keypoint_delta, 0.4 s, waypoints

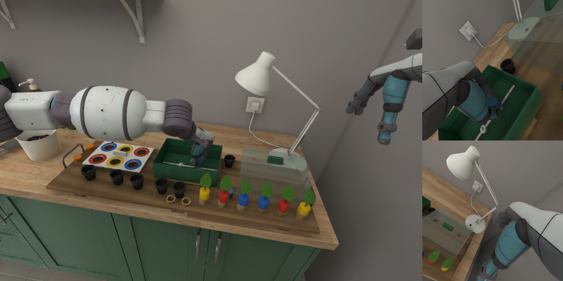R 391 205 427, 0 100 0, 13 0 99, 119, tips 21 -14 152, 30 130 154, 6 130 155. L -5 495 589, -6 100 4, -54 0 -84, 9, tips 22 -37 153, 23 -78 155, 9 -56 79. Base. Camera 1488, 4 56 82, 100 -8 0

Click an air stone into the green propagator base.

R500500500 L500503497505500508495500493t500494498i501507498m500500500 B500500500
